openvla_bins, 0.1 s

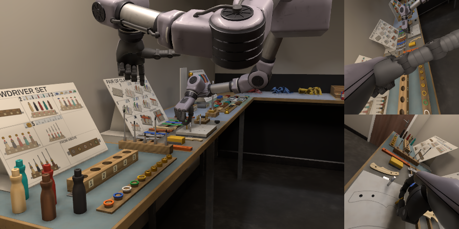R 66 53 1440, 0 98 17, -64 13 -76, 0, tips 16 37 108, 21 52 110, 5 45 63, -12 43 56, -28 40 51. L -93 -72 820, 3 100 1, 13 0 -99, 76, tips 122 -1 32, 30 -143 97, 5 -40 64, -11 -38 59, -27 -36 55. Base. Camera 1196, 0 -98 -18

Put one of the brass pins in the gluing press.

128 128 128 128 128 128 1 128 128 128 128 128 128 128 128 128 128 128 128 128 128 128 128 128 128 128 128 128 200 128 128 128 128 128 128 128 128 128 128 128 128 128 128 128 128 128 128
